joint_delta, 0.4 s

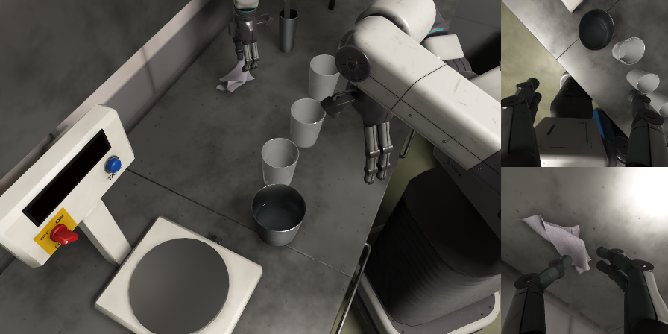R joints 27 115 -16 85 -63 84 73, 510 -600 91, 4 3 -100, -11 99 2, 36, tips 0 -27 146, 12 26 147, -12 26 146. L joints 157 5 -104 66 -42 103 -30, 485 -78 321, 0 0 -100, 0 -100 0, 126, tips 0 75 145, 12 -74 147, -12 -74 147. Torso joints 116. Camera 798 260 854, -19 -54 -82, -94 34 0

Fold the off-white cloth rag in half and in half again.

R683483323580485342499501t500500500i500500500m500500500
